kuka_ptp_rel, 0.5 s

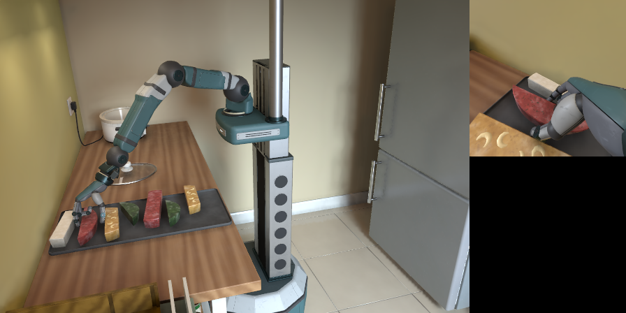R joints -30 65 75 -4 38, 677 387 38, 0 42 -91, 100 1 0, 40, tips 15 9 125, 15 85 125, 6 44 74. Torso joints 726. Base. Camera 437 1579 711, -20 -90 -38, -97 24 -4

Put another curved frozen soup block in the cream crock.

PTP_REL {A1 -0.12, A2 0.18, A3 0.14, A4 -0.31, A5 0.08}
GRIP(34.6)
SET_thumb({thumb_x 0.0, thumb_y 3.3, thumb_z 0.0})
SET_index({index_x 0.0, index_y -4.9, index_z 0.0})
